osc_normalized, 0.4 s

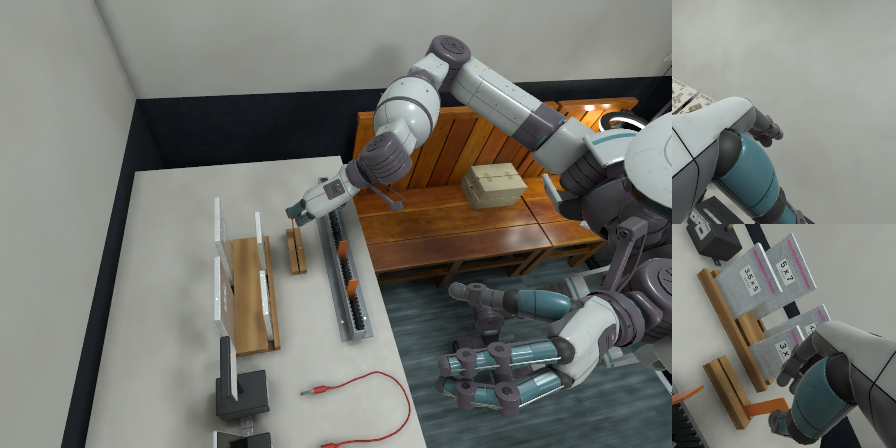R 808 -165 152, 28 -35 -89, 87 48 9, 32, tips 21 32 153, 30 84 154, 6 84 155. L 648 241 461, 89 -29 -36, -43 -81 -41, 119, tips 21 14 152, 30 -130 154, 6 -130 154. Base. Camera 831 381 848, -10 -59 -80, -100 6 8

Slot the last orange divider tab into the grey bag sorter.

[0.177, -0.113, -0.009, -0.154, 0.038, -0.384, 0.46, 0.000, 0.000, 0.000, 0.000, 0.000, 0.000, 0.000, 0.000, 0.000, 0.000, 0.000, 0.000, 0.000, 0.000, 0.000, -1.00, 0.000, 0.000, 0.000, 0.000, 0.000, 0.000, 0.000, 0.000, 0.000, 0.000, 0.000, 0.000]
